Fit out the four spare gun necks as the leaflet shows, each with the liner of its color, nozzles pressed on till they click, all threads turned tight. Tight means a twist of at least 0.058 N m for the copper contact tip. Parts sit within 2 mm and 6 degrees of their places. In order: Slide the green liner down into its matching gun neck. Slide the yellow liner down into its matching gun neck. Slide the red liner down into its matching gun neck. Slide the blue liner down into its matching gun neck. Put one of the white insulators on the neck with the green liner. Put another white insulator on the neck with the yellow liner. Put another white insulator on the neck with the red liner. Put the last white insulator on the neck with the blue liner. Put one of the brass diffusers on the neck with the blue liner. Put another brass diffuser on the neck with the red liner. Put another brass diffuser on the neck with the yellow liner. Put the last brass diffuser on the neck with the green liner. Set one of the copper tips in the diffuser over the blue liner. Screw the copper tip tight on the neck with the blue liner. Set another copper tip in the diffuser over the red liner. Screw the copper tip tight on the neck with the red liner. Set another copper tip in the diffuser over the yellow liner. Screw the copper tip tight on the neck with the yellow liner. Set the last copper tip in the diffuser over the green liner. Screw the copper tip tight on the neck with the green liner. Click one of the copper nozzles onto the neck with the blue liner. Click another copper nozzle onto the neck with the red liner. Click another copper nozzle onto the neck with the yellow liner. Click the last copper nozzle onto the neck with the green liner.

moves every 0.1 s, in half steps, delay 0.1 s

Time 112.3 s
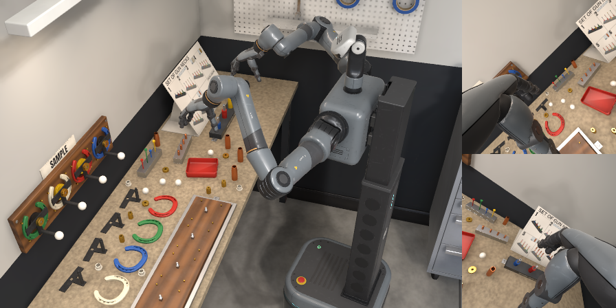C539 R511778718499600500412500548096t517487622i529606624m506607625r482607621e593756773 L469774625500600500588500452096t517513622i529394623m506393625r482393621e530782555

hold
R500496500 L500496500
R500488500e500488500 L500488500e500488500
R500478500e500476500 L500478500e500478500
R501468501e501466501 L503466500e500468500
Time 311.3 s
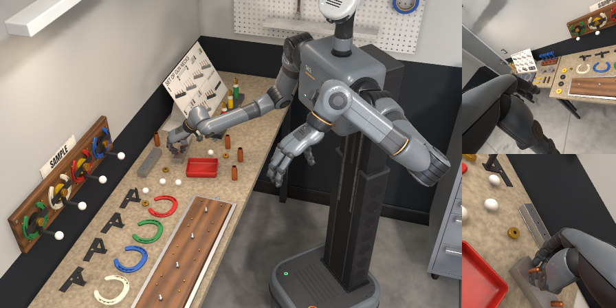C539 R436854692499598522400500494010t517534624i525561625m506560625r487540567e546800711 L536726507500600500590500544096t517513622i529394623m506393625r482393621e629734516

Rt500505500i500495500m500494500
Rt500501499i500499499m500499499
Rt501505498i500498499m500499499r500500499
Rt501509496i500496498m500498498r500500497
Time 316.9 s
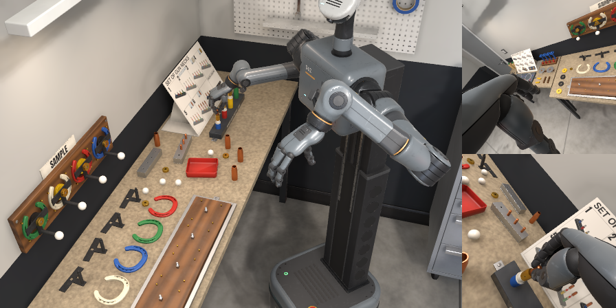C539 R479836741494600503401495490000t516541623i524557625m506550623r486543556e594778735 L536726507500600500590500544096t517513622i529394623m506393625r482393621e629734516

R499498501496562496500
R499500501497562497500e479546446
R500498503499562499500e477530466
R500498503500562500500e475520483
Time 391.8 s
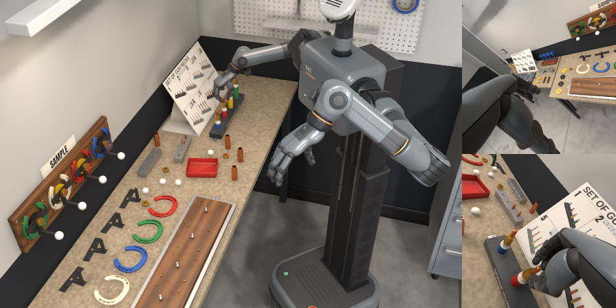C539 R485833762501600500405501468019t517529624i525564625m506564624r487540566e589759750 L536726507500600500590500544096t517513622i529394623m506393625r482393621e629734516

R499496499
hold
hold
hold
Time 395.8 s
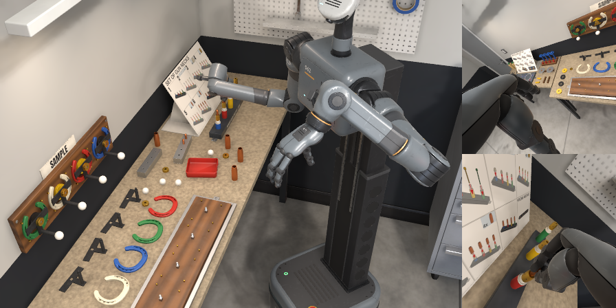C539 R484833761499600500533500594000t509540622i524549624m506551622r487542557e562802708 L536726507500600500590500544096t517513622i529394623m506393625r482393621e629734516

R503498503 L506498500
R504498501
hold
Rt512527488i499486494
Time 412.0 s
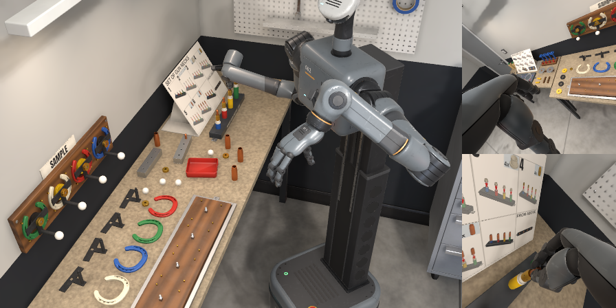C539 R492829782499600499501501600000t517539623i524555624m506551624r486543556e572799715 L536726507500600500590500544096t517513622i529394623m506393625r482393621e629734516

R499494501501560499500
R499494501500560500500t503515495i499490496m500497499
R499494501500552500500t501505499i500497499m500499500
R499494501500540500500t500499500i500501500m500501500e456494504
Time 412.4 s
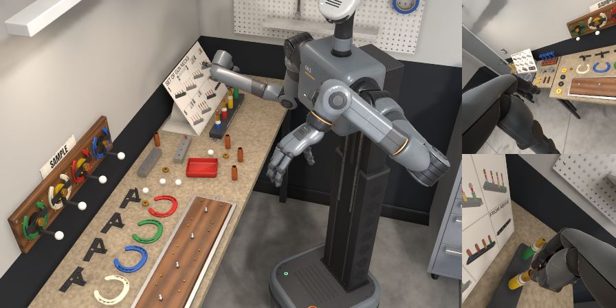C539 R491829782499600500544501590000t517539623i524556624m506552624r486543556e557801712 L536726507500600500590500544096t517513622i529394623m506393625r482393621e629734516

R500494500500522500500i500501500
Rt500498499i500501499m500502499
Ri500502499m500502499
Rt500494500i500505500m500507500r500499502
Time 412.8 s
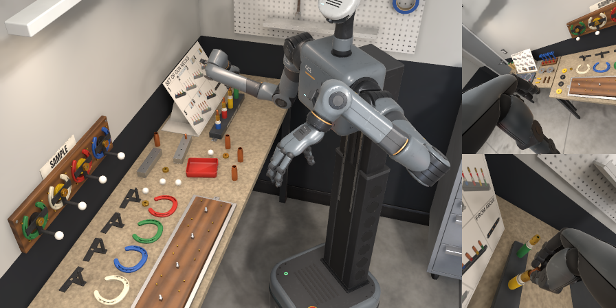C539 R491829783499600500556501583003t516536623i525558624m506554624r486543556e552800713 L536726507500600500590500544096t517513622i529394623m506393625r482393621e629734516

R500500500t500493500i501507500m500512500r500499505
Rt500495501i500504500r500498506
Ri500502500m500504500r500498506
R500500500500490500500r500499505
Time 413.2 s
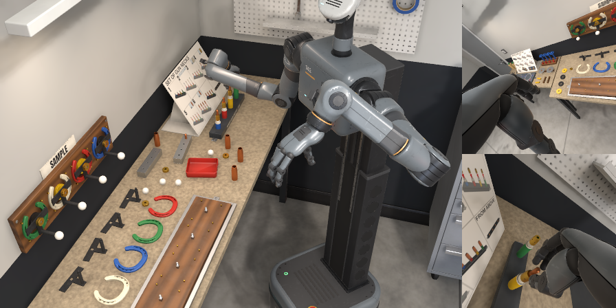C539 R491829783499600500556501583018t516530623i525564624m506565624r487541562e552800713 L536726507500600500590500544096t517513622i529394623m506393625r482393621e629734516

R501500501500476500500
R501500501500450500500r500500502
R501500501500420500500
R503500500500404500500e606488517
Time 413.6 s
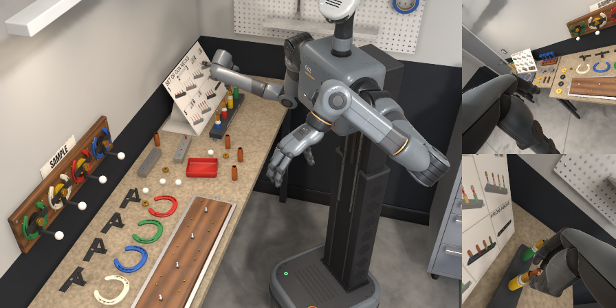C539 R491829783499600500530500595018t516530624i525564624m506564624r487540566e558801713 L536726507500600500590500544096t517513622i529394623m506393625r482393621e629734516

R503500500500400500500
R501500501500398500500
R501500501500398500500
R500500500499400501500e581440554
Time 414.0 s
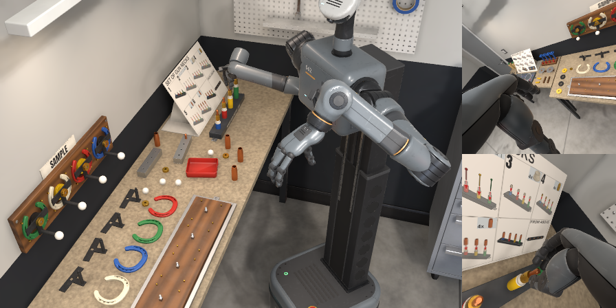C539 R492829783500600500457500590018t516530624i525564624m506564624r487540566e579796718 L536726507500600500590500544096t517513622i529394623m506393625r482393621e629734516

R499500501499400501500
R501500501499398501500
R501498501497398500500e525414579
R501500501497398500500
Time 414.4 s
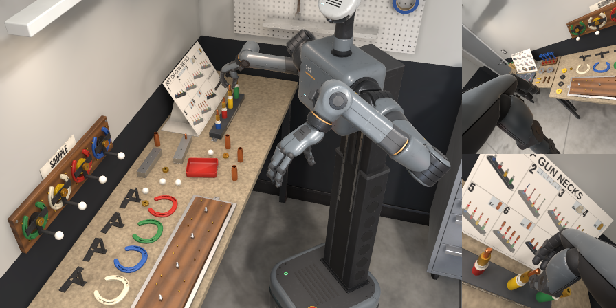C539 R492829783500600500407500536018t516530624i525564624m506564624r487540566e594781732 L536726507500600501590500544096t517513622i529394623m506393625r482393621e629734516

R499500501497400500500e469442564
R499498501499400501500
R497496500499398501500i500501500
R497496500497398500500t501505500i500496500m500496500
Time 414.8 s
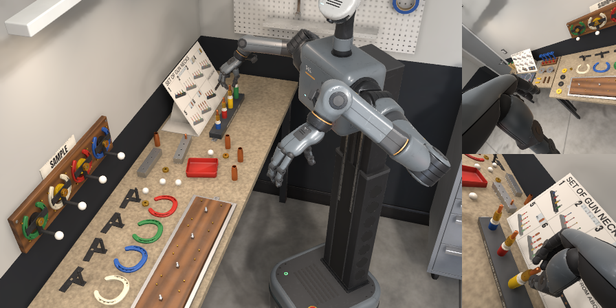C539 R492829783500600500407500462018t516530624i525564624m506564624r487540566e589769746 L536726507500600500590500544096t517513622i529394623m506393625r482393621e629734516

R497496500497398500500i500496500
R497498500497398500500t500505500m500496500
R499498501499398499500t500504500i500496500m500496500
R499496501499398499500t500499500i500496500m500496500
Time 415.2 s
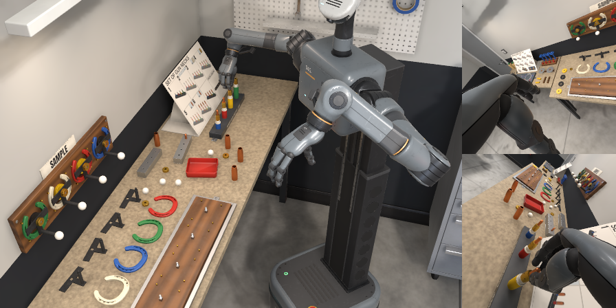C539 R492829783499600499459499409010t517534624i525561624m506560624r487540566e569764753 L536726507500600500590500544096t517513622i529394623m506393625r482393621e629734516

R499496499500400497500t500499500i500496500m500496500
R499496499500426497500i500496500m500496500e433476499
R500496500500466500500i500496500m500496500
R501496501500492500500i500501500m500496500
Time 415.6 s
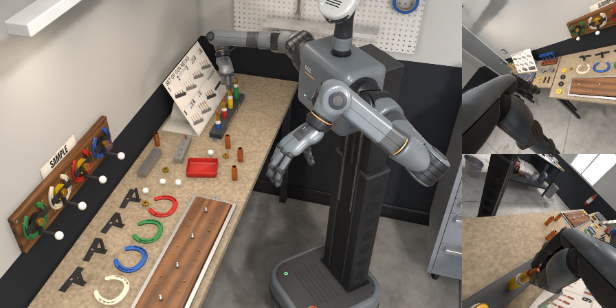C539 R491829783500600499519499402006t517534624i524557625m506555624r487540566e550760754 L536726507500600500590500544096t517513622i529394623m506393625r482393621e629734516

Rt500506499i500497499m500499500
Rt501511497i500495498m500498498r500500497
R500502500501526499500
R499502499501566499500t501509497i500495498r500500497
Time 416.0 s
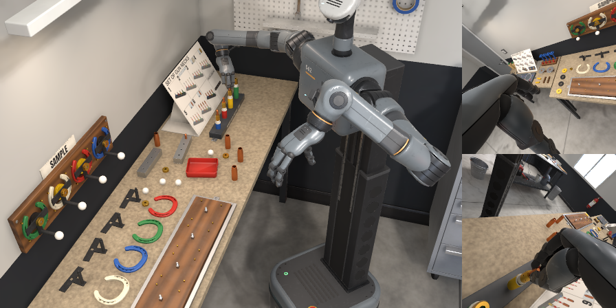C539 R492829783500600500518500402001t517537623i524556625m506552623r487540565e549759754 L536726507500600500590500544096t517513622i529394623m506393625r482393621e629734516

R500500497500592500500t502509497i500494498m500499499r500500497
R501500499500602503500t502511496i499493497m500498499r500500497e602516498
R501500499500602503500t503514495i499493497m500497498r500500497
R499500499500602503500t503515495i499492497m500496498r500500497
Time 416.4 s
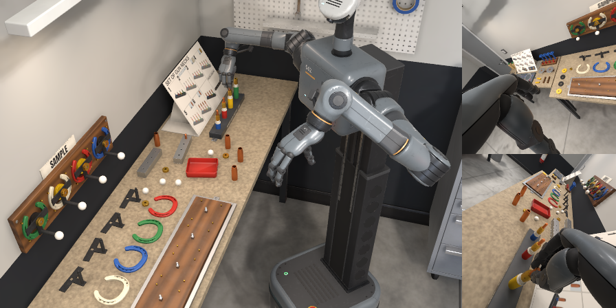C539 R492829784500600500452500412000t516538623i524555624m506551622r487540561e565762754 L536726507500600500590500544096t517513622i529394623m506393625r482393621e629734516

R499500499501602501500t504516494i499491497m500495498
R497500497501602501500t504517493i499490496r500501498
R497500497500602503500t504518494i499488496e579528455
R497500500500602503500r500501499e561542447
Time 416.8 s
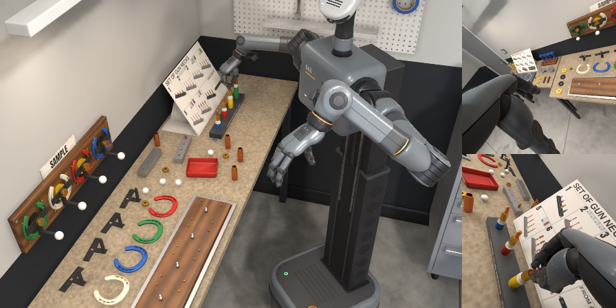C539 R492829783501600500405501470000t515538622i524555624m506549622r487541558e586765749 L536726507500600500590500544096t517513622i529394623m506393625r482393621e629734516

R494500500500600503500
R494500500501600501500t505518493r500501499e517568434
R496500502501600501500
R494500503501602501500
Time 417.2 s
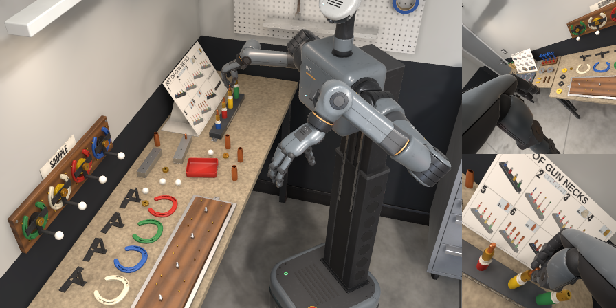C539 R492829783500600498410500544000t515538623i524555625m506549622r487542557e595776736 L537726506500600500590500544096t517513622i529394623m506393625r482393621e629734516

R494498503503602500500
R497498503503602500500
R496498504503602500500
R496498504501602499500
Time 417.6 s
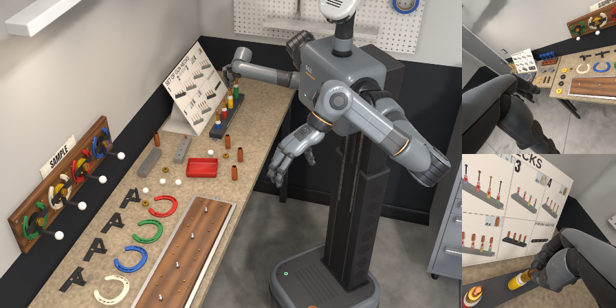C539 R492829783498600499465500594000t515538623i524555625m506548621r487542557e585792722 L536726506500600500590500544096t517513622i529394623m506393625r482393621e629734516

R499498504501600499500e394530480
R499498504501600499500t506518493r500501500
R499498504500586497500t503509497i500495498m500499500
R500498503500560497500t499500500i500501500m500501500r500499500
